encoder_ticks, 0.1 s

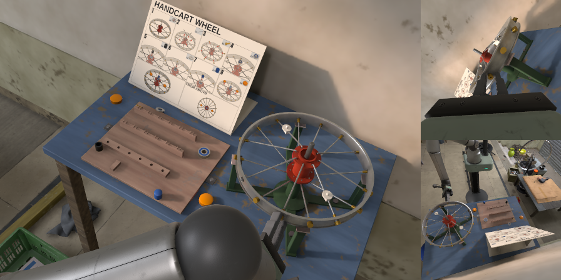R joints 53 57 6 116 -52 -81 -123, 551 -299 128, 100 4 -1, 2 -58 -82, 19. Torso joints 548. Camera 37 -334 916, 61 26 -75, 48 -87 9
2647,2702,2120,3364,1453,1127,649,19,548

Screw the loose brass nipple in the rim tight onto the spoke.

2647,2702,2120,3364,1453,1127,649,10,548
